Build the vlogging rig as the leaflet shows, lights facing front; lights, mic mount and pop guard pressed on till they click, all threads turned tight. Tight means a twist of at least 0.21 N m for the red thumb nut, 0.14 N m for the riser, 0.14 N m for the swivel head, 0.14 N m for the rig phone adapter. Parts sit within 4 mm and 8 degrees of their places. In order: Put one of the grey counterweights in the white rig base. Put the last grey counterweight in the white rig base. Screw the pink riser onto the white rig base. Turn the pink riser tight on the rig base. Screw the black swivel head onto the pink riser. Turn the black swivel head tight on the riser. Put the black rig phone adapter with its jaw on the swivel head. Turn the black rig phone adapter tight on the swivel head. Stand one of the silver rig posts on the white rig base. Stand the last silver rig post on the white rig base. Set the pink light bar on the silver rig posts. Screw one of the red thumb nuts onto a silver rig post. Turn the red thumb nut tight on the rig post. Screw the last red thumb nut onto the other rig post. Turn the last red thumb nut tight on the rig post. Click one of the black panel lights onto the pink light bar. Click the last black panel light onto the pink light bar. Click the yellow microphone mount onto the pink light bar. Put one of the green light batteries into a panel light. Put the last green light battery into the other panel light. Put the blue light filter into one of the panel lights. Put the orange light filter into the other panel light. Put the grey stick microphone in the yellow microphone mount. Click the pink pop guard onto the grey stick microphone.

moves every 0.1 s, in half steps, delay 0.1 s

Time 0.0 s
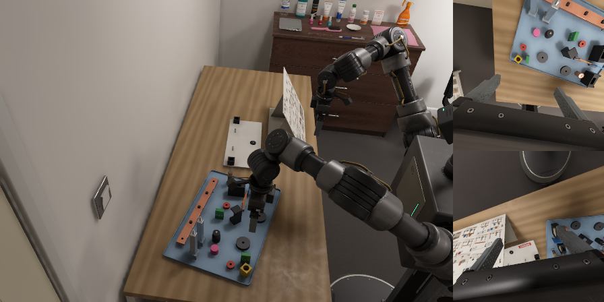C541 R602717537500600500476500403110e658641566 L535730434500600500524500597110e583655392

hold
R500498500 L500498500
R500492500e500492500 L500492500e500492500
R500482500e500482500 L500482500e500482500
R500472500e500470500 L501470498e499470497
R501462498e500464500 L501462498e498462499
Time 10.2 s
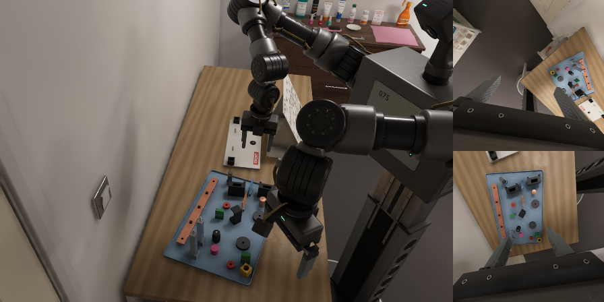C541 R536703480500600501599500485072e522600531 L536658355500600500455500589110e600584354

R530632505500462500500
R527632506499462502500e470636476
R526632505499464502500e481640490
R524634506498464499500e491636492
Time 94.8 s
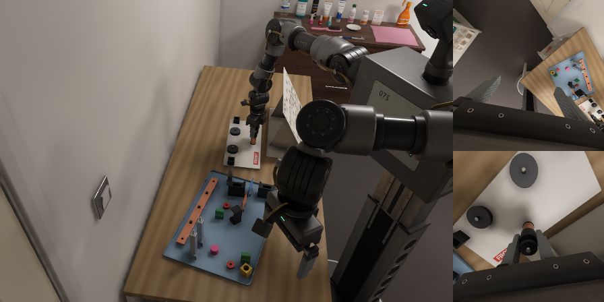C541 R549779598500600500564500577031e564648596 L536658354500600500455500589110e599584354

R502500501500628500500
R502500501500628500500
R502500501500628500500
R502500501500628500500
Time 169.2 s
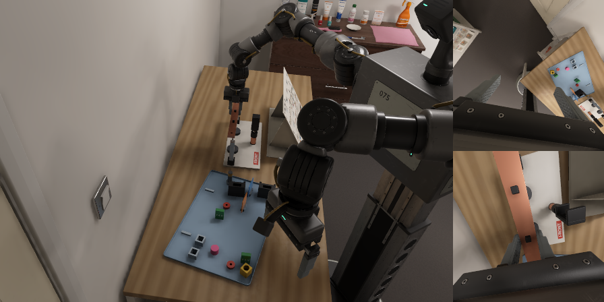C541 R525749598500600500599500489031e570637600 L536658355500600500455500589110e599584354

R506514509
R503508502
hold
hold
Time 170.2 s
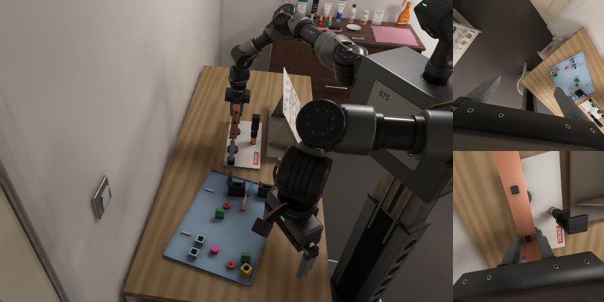C541 R526752600500600500599500489031e570638600 L536658355500600500455500589110e599584354

hold
R501502498
R501506498
R501510498
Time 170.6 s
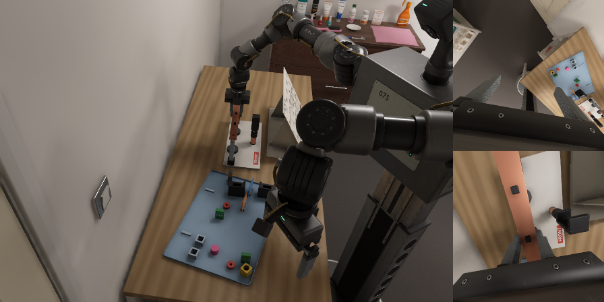C541 R526753600500600500599500490031e569638599 L536658355500600500455500589110e599584354

R500510500
R500510500
R500508500
R500508500
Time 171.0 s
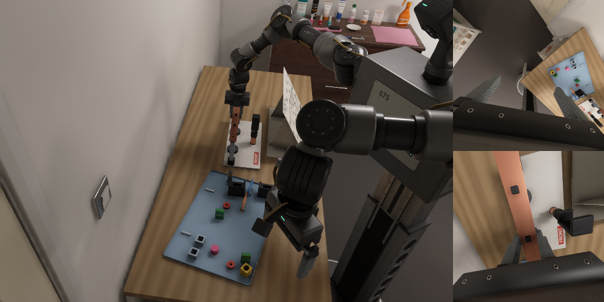C541 R526755599500600500599500490031e568639599 L536658355500600500455500589110e599584354

R502508501
R503510499
R501510498
R499510497
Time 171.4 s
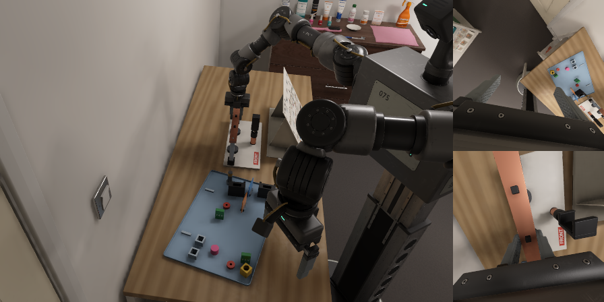C541 R526757599500600500599500490031e567640598 L536658355500600500455500589110e599584354

R500508500500500500513
hold
hold
hold
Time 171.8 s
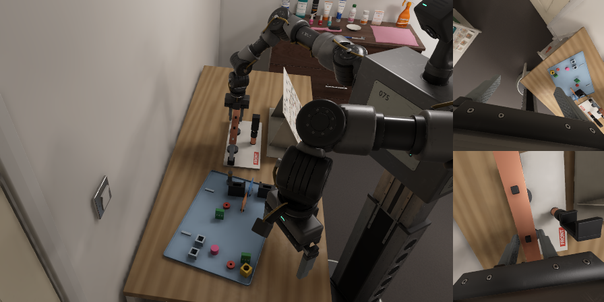C541 R526758599500600500599500489044e566640598 L536658355500600500455500589110e599584354

R500500500
hold
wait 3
R501476498
R499454497500494500500
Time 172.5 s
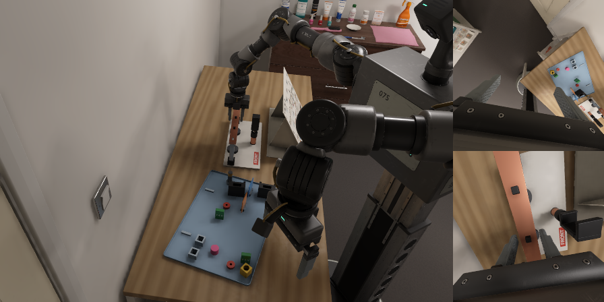C541 R526758599500600500599500489044e566640598 L536658355500600500455500589110e599584354

R492448490500472500500
R484460477500446500500
R471476460500428500500
R458490444500420500500
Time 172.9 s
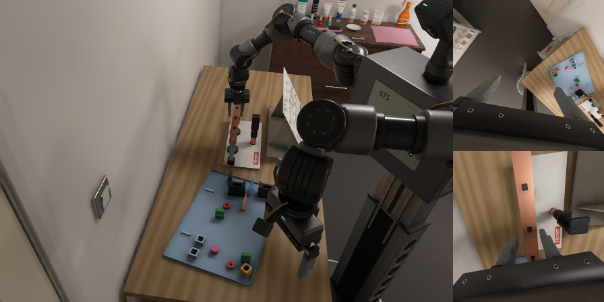C541 R524750598500600500600500507044e569638599 L536658355500600500455500589110e599584354

R448502425501418498500
R445510413501416498500
R444516403500418500500
R448522394500418500500
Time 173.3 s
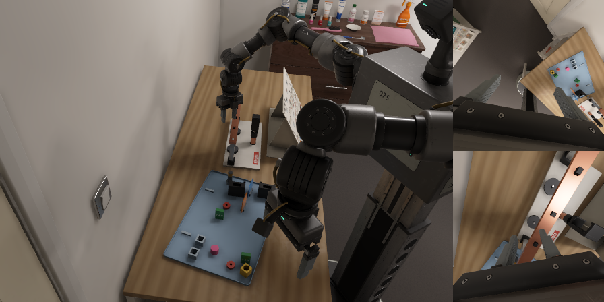C541 R515750584500600500581500558044e561641595 L536658355500600500455500589110e599584354

R453528385500420500500
R460532378500420500503e424532441
R469536377500422500500
R476536376499424502500
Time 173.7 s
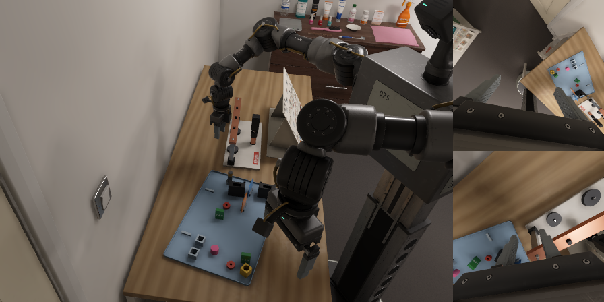C541 R506755562500600500538500592047e548648586 L536658355500600500455500589110e599584354

R490542374500424500500
R499542375500424500500
R510544375500424500500
R518546378500424500500
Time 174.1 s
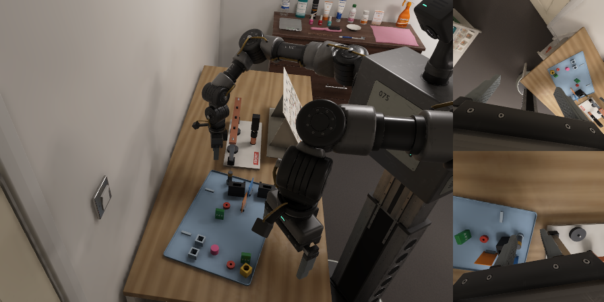C541 R503763538500600500487500599047e535654572 L536658355500600500455500589110e599584354

R526548381500422500500
R530548386499420502500e460534416
R535548396499418502500
R536544409500418500500
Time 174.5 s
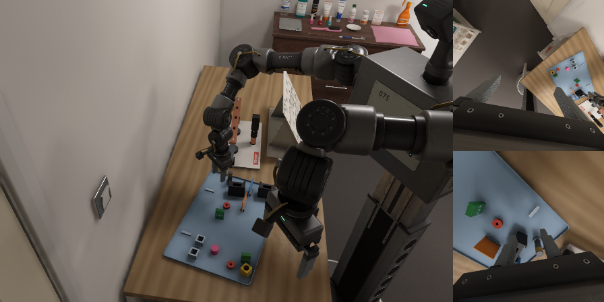C541 R507772514500600500438500579047e527662556 L536658355500600500455500589110e599584354

R533542424500420500500
R527538441498424499500
R520534463498436499500
R512528479500450500500
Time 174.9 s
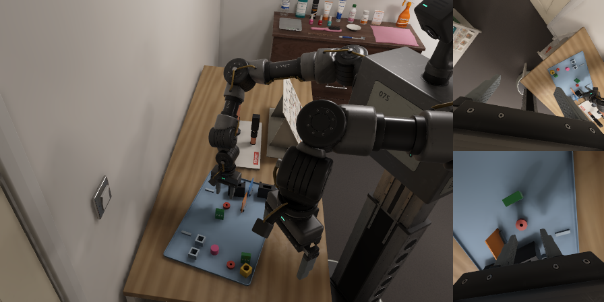C541 R514781499500600500406500535047e522668542 L536658354500600500455500589110e599584354

R505524492500472500500
R503520495
R501514498
R500508500
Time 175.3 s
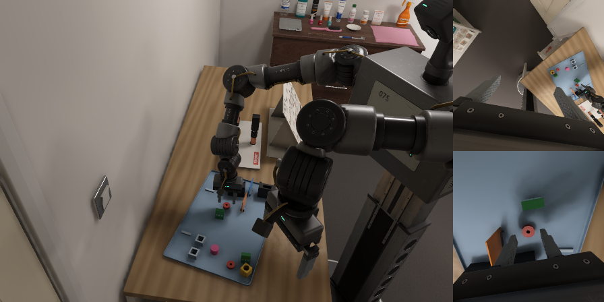C541 R515786496500600500401500512047e522671537 L536658355500600500455500589110e599584354

R500504500
hold
hold
hold
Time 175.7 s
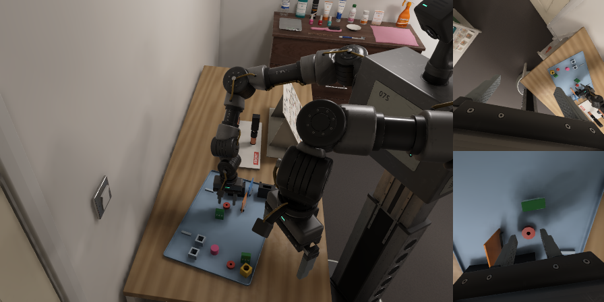C541 R515787496500600500401500513047e522672537 L536658355500600500455500589110e599584354

R500502500500480500500
R500506500500460500500
R500516500500452500500
R501526498500460500500
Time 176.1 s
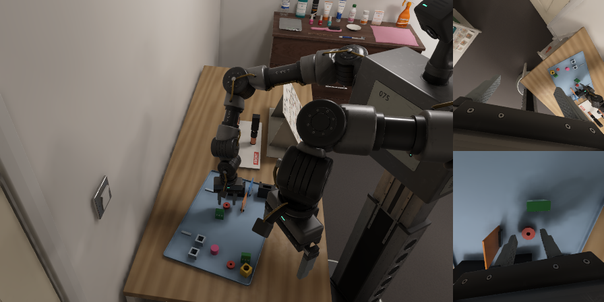C541 R515788496500600500400500496047e522672536 L536658355500600500455500589110e599584354

R501528498500474500500
R502522501500490500469
R500512500
hold
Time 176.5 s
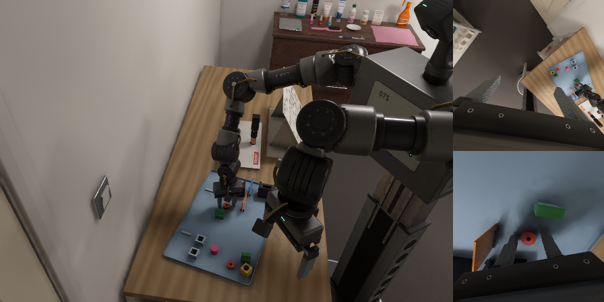C541 R515793496500600500402500481043e522674533 L536658354500600500455500589110e599584354

R500500500
hold
hold
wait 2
R500476500
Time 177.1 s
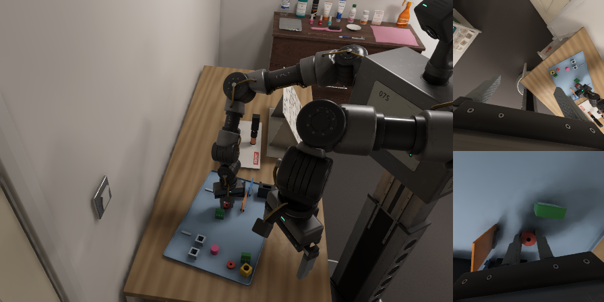C541 R515793496500600500402500482029e522674533 L536658354500600500455500589110e599584354

R501446503
R505414518e489434546
R512396539
R520396568500498500500
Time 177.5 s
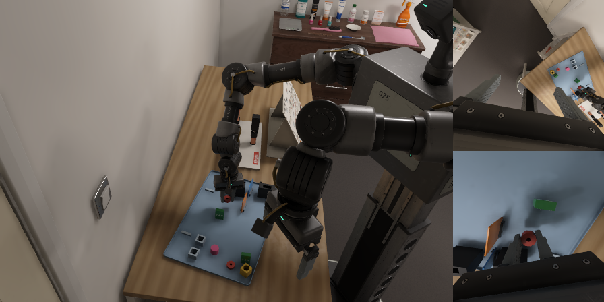C541 R516782498500600500402500482029e521668538 L536658354500600500455500589110e599584354

R527406590
R530422608
R530434615
R529444620
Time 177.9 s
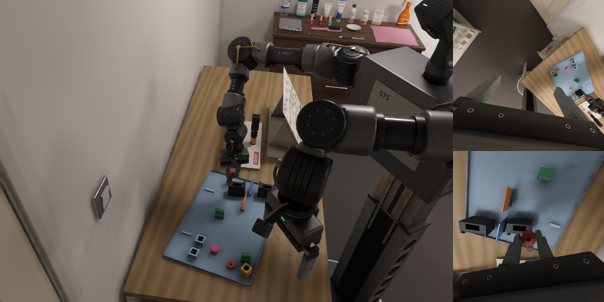C541 R521764515499600500402499481029e526654558 L536658355500600500455500589110e599584354

R530450622
R527454626
R525460629
R522464630
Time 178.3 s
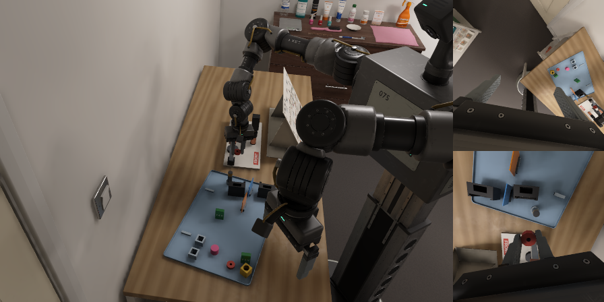C541 R526754539500600500402500481029e542646581 L536658354500600500455500589110e599584354

R520468630
R518472629
R514474631e601490550
R511476632e589494539
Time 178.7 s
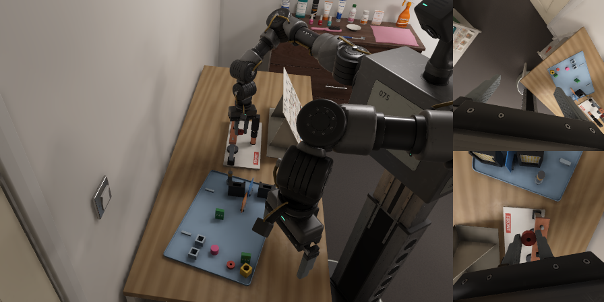C541 R530748565500600500402500481029e563641596 L536658355500600500455500589110e599584354

R510480626500498500500e577498529
R508486596e553500518
R504492563e525498509
R501496542e509492504
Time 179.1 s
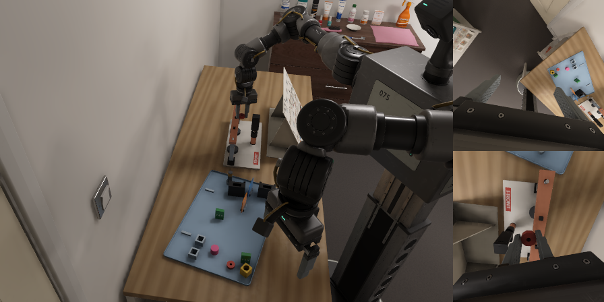C541 R531744587500600499402500480029e579641603 L536658355500600500455500589110e599584354

R501496539e499476502
R501496539e488460497 Le501496498
R502496540e479450491
R502496540502500501500e476450489
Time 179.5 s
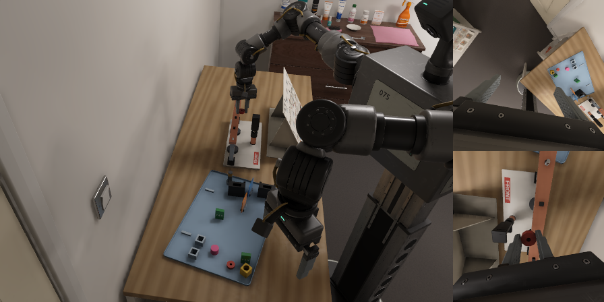C541 R531744595500600499402500480029e579636603 L536658354500600500455500589110e599583354

R500496543e474456488
R500496548e471462486
R500496550e469466485
R502496552e471476486
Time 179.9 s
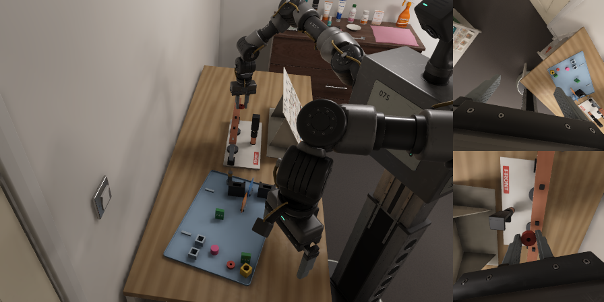C541 R531743604500600500402500480029e574628601 L536658355500600500455500589110e600584354

R503496554e473482487
R500498572e471488486
R500498595e465500484
R497504613e464522486
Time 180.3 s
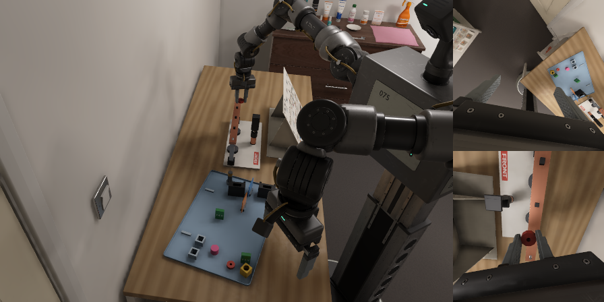C541 R531742616500600500402500480029e569623598 L536658354500600500455500589110e600584354

R494510623e466550490
R495516607e474568495
R496522572503498499500e485564497
R497524541e492554497
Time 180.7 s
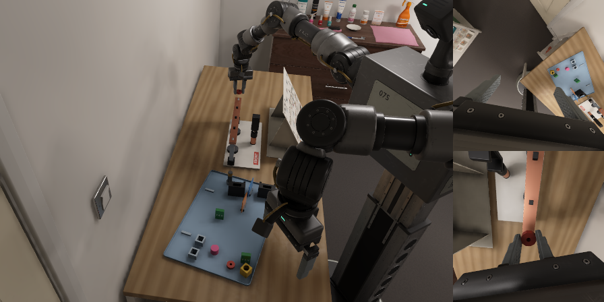C541 R530744638500600499402500480029e562631596 L536658355500600500455500589110e600584354

R501522524e497544498
R502518516e497536498
R501512510e499522497
Re498512499
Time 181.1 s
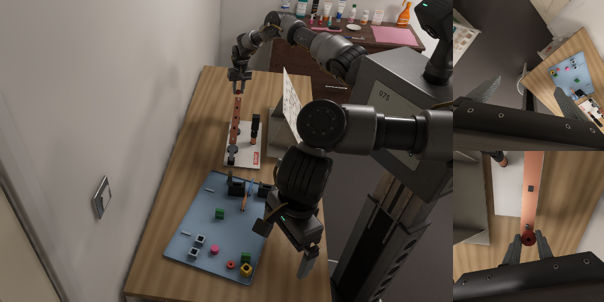C541 R529748642500600500402500479029e561640595 L536658354500600500455500589110e600584354

R501502503
hold
hold
hold
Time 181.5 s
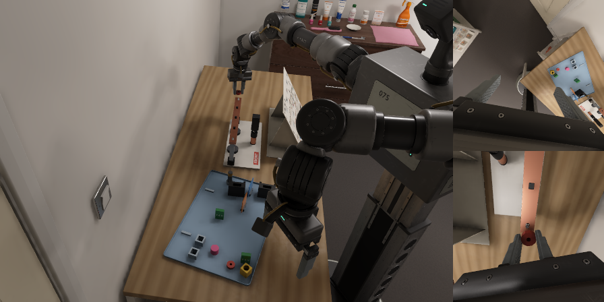C541 R530749643500600501402500479028e561642595 L536658355500600500455500589110e600584354

hold
R502504494500516500500
R502508489498530499500
R503510485500538500500
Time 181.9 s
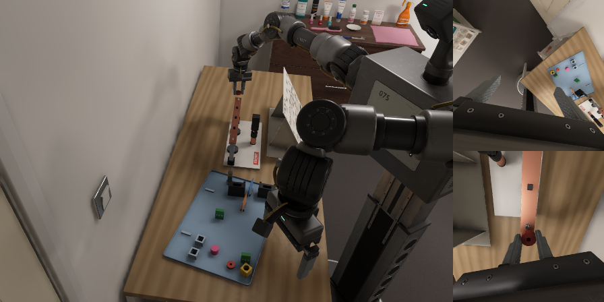C541 R530750642500600500401500485028e561641595 L536658355500600500455500589110e600584354

R504510486500536500500
R503508488500524500500
R503504492499514502500
hold
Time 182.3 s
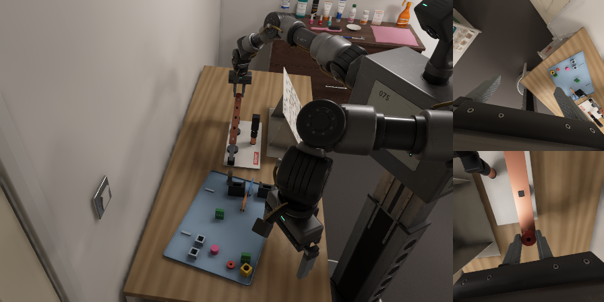C541 R530752640500600500400500505028e561641595 L536658355500600500455500589110e600584354

R501500498
hold
hold
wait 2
R500502500
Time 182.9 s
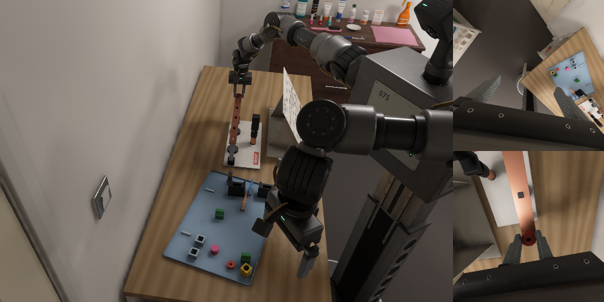C541 R530752640500600500400500507028e561641595 L536658355500600500455500589110e600584354

R500504500
R500508500
R500508500
R500510500
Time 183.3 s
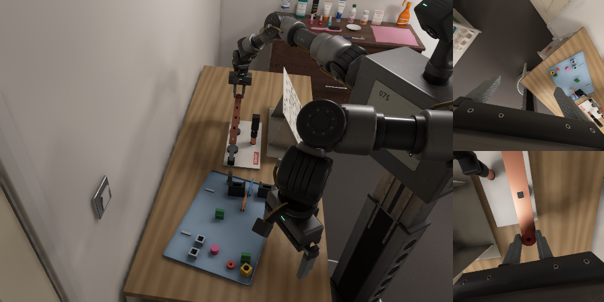C541 R530753640500600500400500507028e562642595 L536658355500600500455500589110e600584354

R500508500
hold
hold
hold
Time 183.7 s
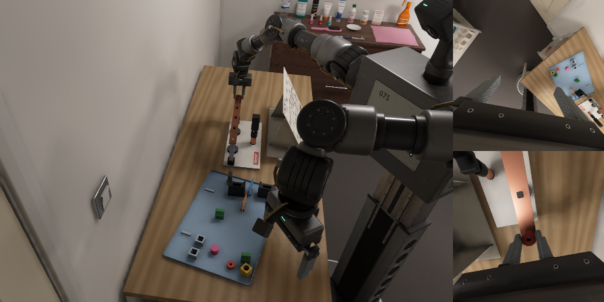C541 R530754640500600500400500507028e563644596 L536658354500600500455500589110e600584354

R500504500500548500500
R500504500500598500500
R500504500500628500500e508518505
R499504502500632500500
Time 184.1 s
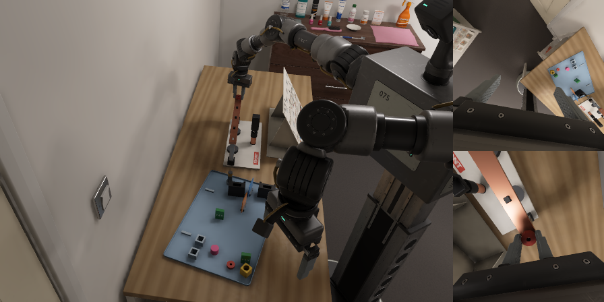C541 R530754640500600500411500545028e563645596 L536658354500600500455500589110e600584354

R501504503500632500500
R500504500500632500500
R500504500500632500500
R502504501500632500500
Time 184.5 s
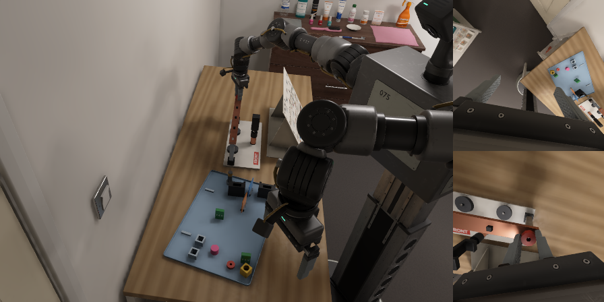C541 R530754640500600500479500598028e565650596 L536658354500600500455500589110e599584354

R502504501500632500500
R502504501501632498500
R502504501501630498500
R502504501500632500500
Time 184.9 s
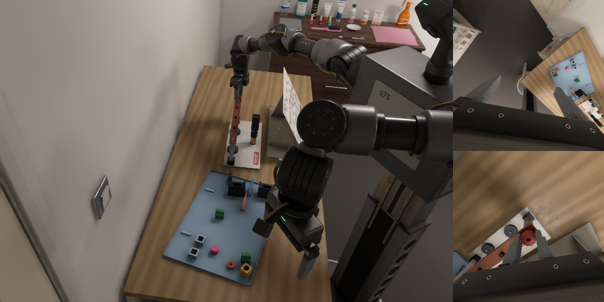C541 R530754640500600500562500579028e564656595 L536658354500600500455500589110e599584354

R503504499500634500500
R503504499501632498500
R503504499501632498500
R503504499501632498500
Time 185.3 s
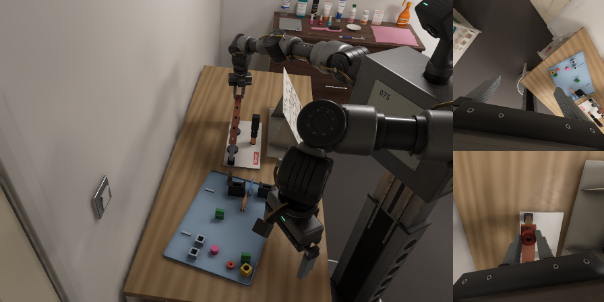C541 R530754640500600500600500503028e562661592 L536658354500600500455500589110e599583354

R503504499500632500500
R503504499500630500500
R501504498500632500500e497506498
R501504498501632498500
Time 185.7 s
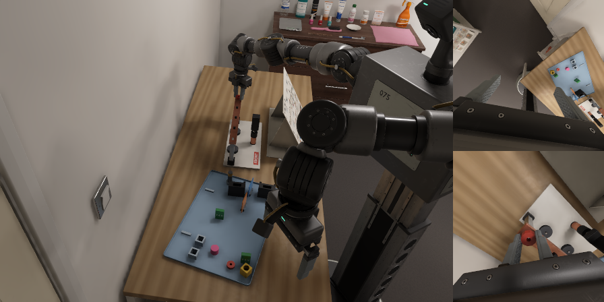C541 R530754640500600500566500425028e559663590 L536658354500600500455500589110e599583354

R501504498500634500500
R501504498500632500500
R501504498500632500500e502502501
R501504498500632500500
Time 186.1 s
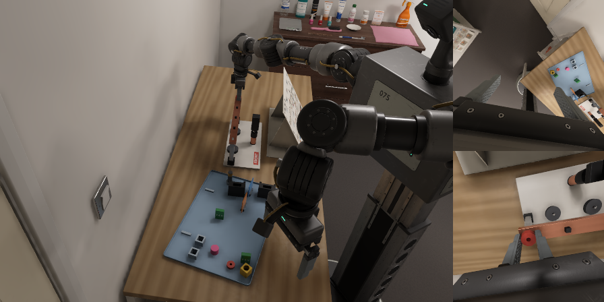C541 R531754640500600500483500401028e558664589 L536658354500600500455500589110e600584354

R501504498500632500500e509498508
R500504500500624500500
R500504500500582500500
R500504500500538500500
